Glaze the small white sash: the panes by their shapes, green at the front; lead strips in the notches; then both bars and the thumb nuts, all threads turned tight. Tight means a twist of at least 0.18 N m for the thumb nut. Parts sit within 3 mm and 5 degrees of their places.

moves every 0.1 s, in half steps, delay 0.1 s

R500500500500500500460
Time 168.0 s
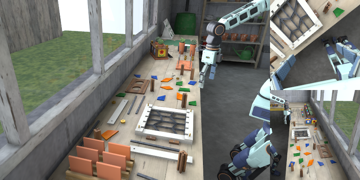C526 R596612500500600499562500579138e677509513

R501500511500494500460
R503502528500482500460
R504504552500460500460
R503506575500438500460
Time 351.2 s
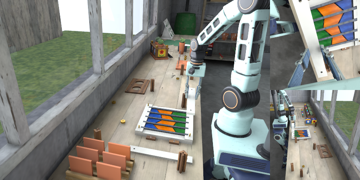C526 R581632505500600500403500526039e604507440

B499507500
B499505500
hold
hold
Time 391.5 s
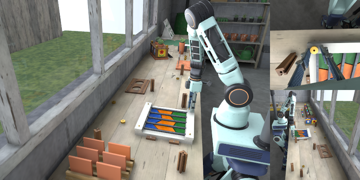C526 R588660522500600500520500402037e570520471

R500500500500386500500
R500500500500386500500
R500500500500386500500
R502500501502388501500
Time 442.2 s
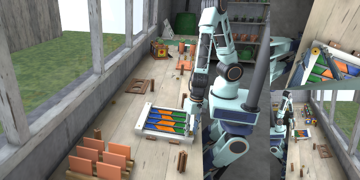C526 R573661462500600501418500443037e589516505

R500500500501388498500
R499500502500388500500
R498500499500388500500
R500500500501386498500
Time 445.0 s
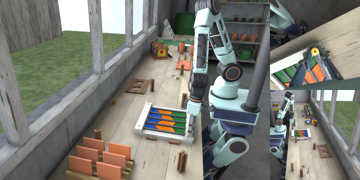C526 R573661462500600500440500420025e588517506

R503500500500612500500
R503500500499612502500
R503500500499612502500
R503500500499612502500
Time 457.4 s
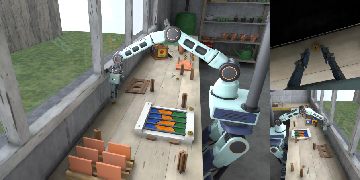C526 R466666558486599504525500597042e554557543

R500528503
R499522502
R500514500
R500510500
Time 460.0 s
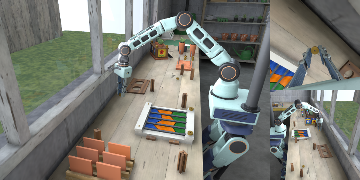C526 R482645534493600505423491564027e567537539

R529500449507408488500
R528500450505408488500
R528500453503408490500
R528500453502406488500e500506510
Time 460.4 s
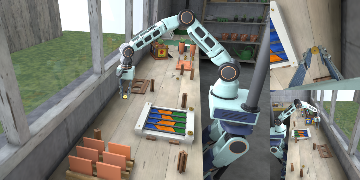C526 R488645523497600506400497499027e567536539

R528500450503408487500e497510510
R528502450502408488500
R528502450500408487500
R529500452499410486500
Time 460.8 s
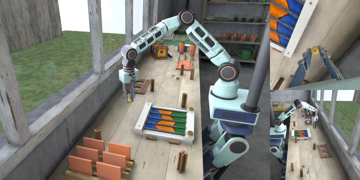C526 R495645512501600507424505435027e566538541

R530500447497408487500
R530500447497408487500
R533500444496408486500
R534500440496408486500
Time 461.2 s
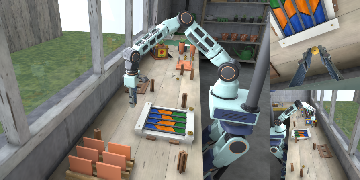C526 R501645501506600508484509402027e564540541

R537502432495406488500e481522498
R539504431493410486500e478524495
R536526437495426488500e472530490
R528546450495448491500
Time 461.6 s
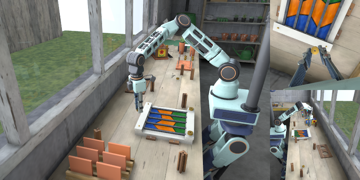C526 R509646487510599509550503413027e559545539

R517548470497472495500
R505536491
R501520498
R499506502
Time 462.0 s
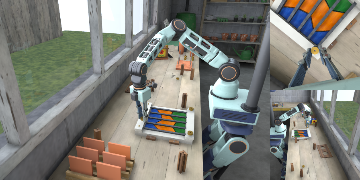C526 R513655481511599509565500424027e556550538

hold
hold
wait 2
R497504497
R492508494
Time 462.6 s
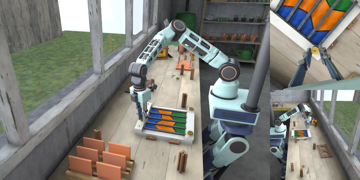C526 R512656481511599509564500423027e556550538

R485512487
R480514484
R481514485
R485514490
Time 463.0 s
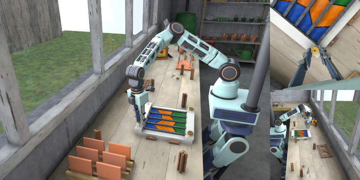C526 R509658478511599509564500423027e552554534

R493512496
R498508499
hold
hold
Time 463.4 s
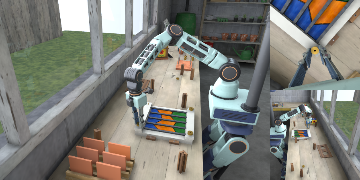C526 R508660478511599509564500423027e551555534

R500502500500500500511
hold
hold
hold
R500498500499500502500
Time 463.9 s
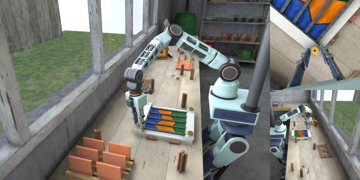C526 R508661478511599509564500423038e551555534

R500498500496500505500
R502498501492500509500
R503498503489500514500
R503498503489500514500
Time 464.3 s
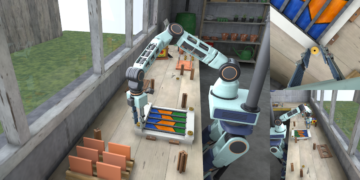C526 R508660478506600505564500423038e554552538

R502500501492500509500
R501500498496500505500
hold
R500500500
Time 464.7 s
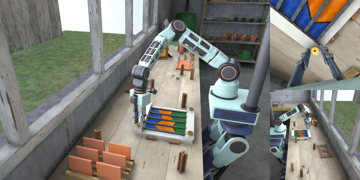C526 R508660478500600500564500423038e557550540

hold
hold
R500500500500500500480
hold
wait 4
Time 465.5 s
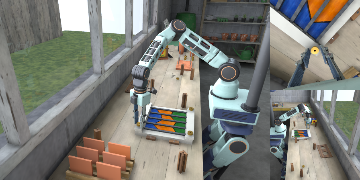C526 R508660478500600500564500423038e557550540

hold
hold
hold
hold
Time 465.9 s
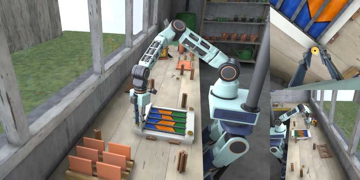C526 R508660478500600500564500423027e557550540

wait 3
R500504500
R500504500500512500500
R501504498500534500500
R501504498500564500500
R501504498499592502500e506482479
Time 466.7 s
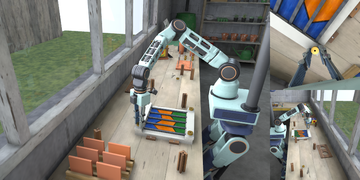C526 R508660478500600500550500413027e557548538

R501504498499608502500
R501504498498610499500
R501504498498614499500
R501504498499614502500
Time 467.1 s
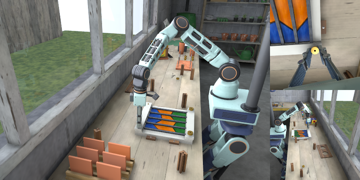C526 R508660478500600500474500403027e559543533

R501504498499614502500
R503504497498614499500
R503504497498612499500
R503504497500614500500
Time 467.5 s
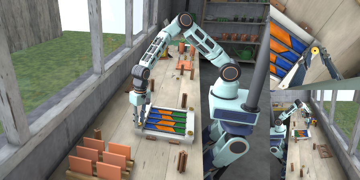C526 R508660479500600500411500455027e562538525

R503504497500614500500
R503504497499614502500
R503504497499614502500
R503504497500614500500e508488468
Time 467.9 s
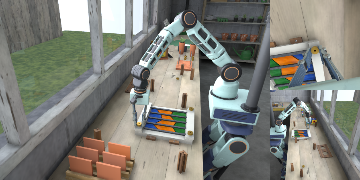C526 R508660479500600500407500536027e565534517

R503504497498614499500
R503504497497614500500
R504504495500614500500
R504504495498612499500
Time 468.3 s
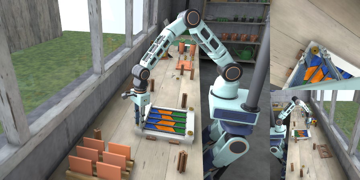C526 R508660479499600500465500594027e567532509

R504504495498612499500
R504504495498614499500
R504504495498614499500
R504504495498612499500
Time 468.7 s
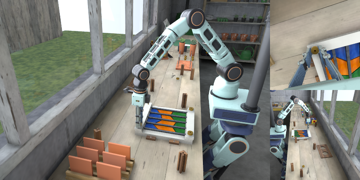C526 R508660479500600500546500589027e569530502

R504504495498614499500
R505504494498614499500
R505504494500614500500
R505504494500614500500
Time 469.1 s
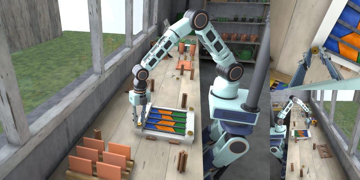C526 R508660479500600500597500525027e571530494

R505504494498614499500
R505504494498614499500
R505504494498614499500
R505504494498614499500
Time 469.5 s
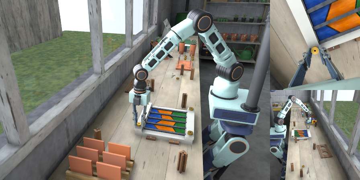C526 R507660479500600500583500444027e573531486

R506504492498608499500
R506506492500598497500e510512456
R506506492500574497500e510516456
R506504492498536499500e507510472
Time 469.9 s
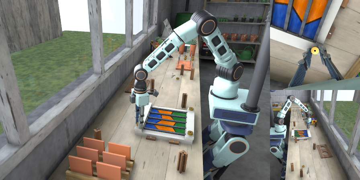C526 R507660479499600501522501402027e576533478

hold
hold
hold
R506504492498476499510e498504493
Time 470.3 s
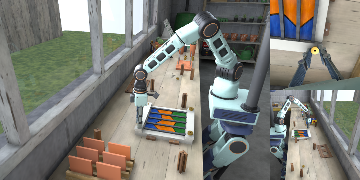C526 R507660479499600501513501401027e576534476

R506504492498448499500e498502499
R504504493498418499500
R498502499500398500500
R497500500500386500500
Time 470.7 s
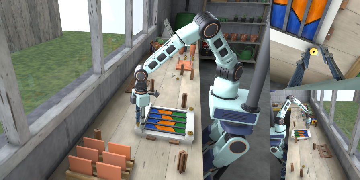C526 R508661478500600500556500417037e575533479

R500500500500386500500
R500498500500386500500
R499500502500388500500
R499500502500386500500
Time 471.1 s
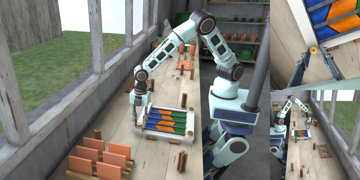C526 R508661478500600501599500487037e573531487

R499500502500386500500
R500498500500386500500
R500498500500386500500
R500500500500386500500
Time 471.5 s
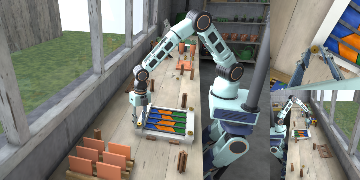C526 R508661478500600501575500566037e571530494

R500502503500386500500
R500500503500386500500
R500500500500386500500
R500500500500386500500
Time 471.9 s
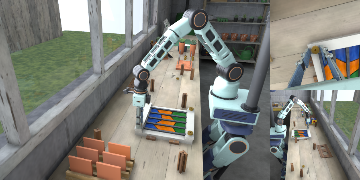C526 R508661478500600500499500600037e569530502

R500500500501386498500
R500500500501386498500
R499500502500386500500
R499500502500386500500
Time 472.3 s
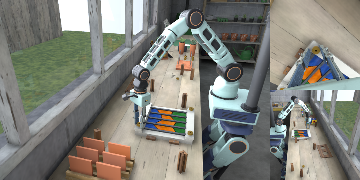C526 R508661478500600500424500565037e566532510

R500500500500386500500
R500500500500388500500e486514543
R502500501500386500500
R499502502500386500500
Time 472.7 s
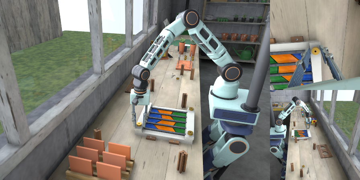C526 R508661478500600500401500485037e564535519

R500502500500386500500
R500500500502386501500
R500500500502386501500
R500500500501386498500
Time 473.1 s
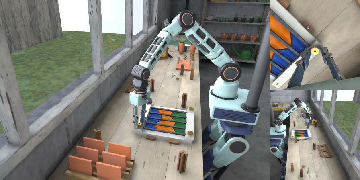C526 R508661478500600500447500415037e561538526

R499500502501386498500
R500500500500386500500e486534545
R500502500500388500500
R499502502500396500500
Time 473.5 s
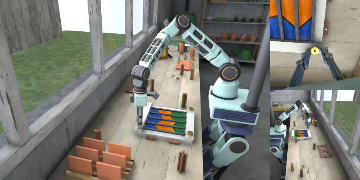C526 R508661478500600500529500404037e558545535

R500500500501412498500
R500500500500446500500
R500500500500480500500
hold
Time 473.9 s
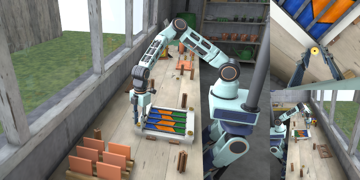C526 R508661478500600500574500432037e557548538

hold
R500500500500524500481
R500500500500552500500
R501500498500580500500e507482482
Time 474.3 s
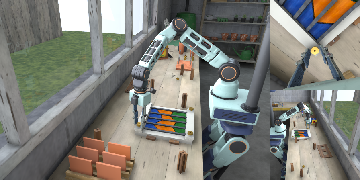C526 R508661478500600500565500424033e558547536

R501500498500602500500
R501500498499612502500
R501500498499614502500
R501500498499614502492
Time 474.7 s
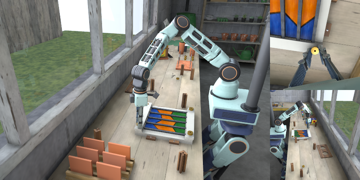C526 R508661478500600500496500400025e560541530

R501500498498614499500
R501500498497614500500
R503500497499614502500
R503500497500614500500
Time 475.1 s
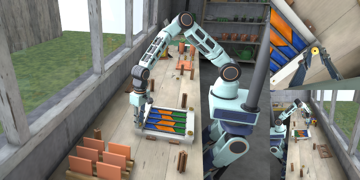C526 R508661479500600500422500438025e562537522

R503500497500614500500
R503500497499614502500
R503500497499614502500
R503500497500612500500
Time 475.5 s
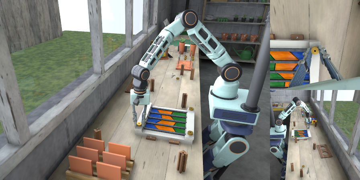C526 R508661479500600500402500518025e565533514

R503502497500614500500
R504502495500614500500
R504502495498612499500
R504502495498614499500
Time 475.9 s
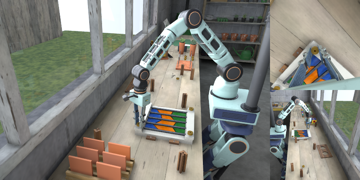C526 R508661479500600500449500586025e567531506

R504502495500614500500
R504502495498614499500
R505502494497614500500
R505502494499614502500
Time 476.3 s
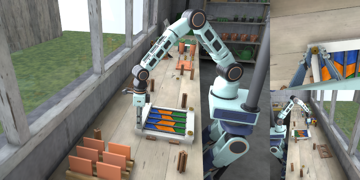C526 R508661479500600500531500595025e570530498

R505502494498612499500
R505502494498612499500
R505502494498612499500
R505502494498612499500
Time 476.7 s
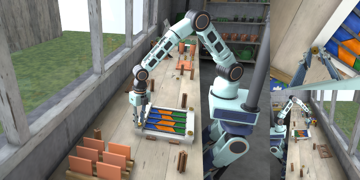C526 R508661479500600501592500539025e572531491

R505502494498614499500
R506502492498614499500
R505502491498614499500
R505504491498612499500
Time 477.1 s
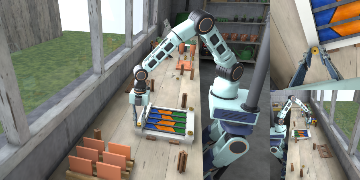C526 R507661479500600501590500457025e574532483

R505504491498612499500e507508469
R505504491498604499500
R506504492498590499500
R505504491498554499500e507510475
